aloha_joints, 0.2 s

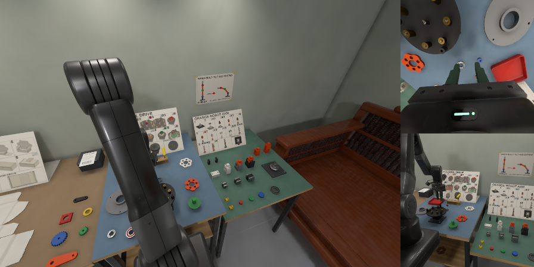R joints -14 37 99 0 44 36, 497 44 115, 0 0 -100, 37 93 0, 36. Torso joints 482. Base. Camera -86 -29 740, 77 -27 -58, -33 -94 0
[-0.247, 0.653, 1.727, 0.005, 0.762, 0.626, 0.32, 0.482, 0.000, 0.000, 0.000]

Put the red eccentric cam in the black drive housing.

[-0.218, 0.762, 1.587, 0.005, 0.795, 0.431, 0.32, 0.482, 0.000, 0.000, 0.000]
